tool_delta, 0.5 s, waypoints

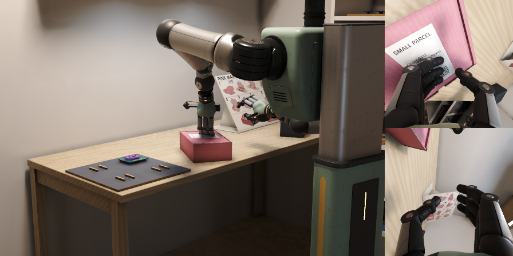R 220 394 2214, -57 11 81, -29 -95 -8, 32, tips 0 -26 145, 23 24 146, 0 24 147, -23 24 146. L 65 467 2162, 8 91 41, 27 -42 87, 23, tips 0 22 145, 23 -19 146, 0 -18 146, -23 -18 146. Base. Camera 563, 0 21 98, 100 1 0

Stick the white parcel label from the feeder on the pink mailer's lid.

R468520493500500500527t500487500i500513500m500513499r500513500 L500511442500500500536t500516500i500481501m500479501r500477501 B500500500
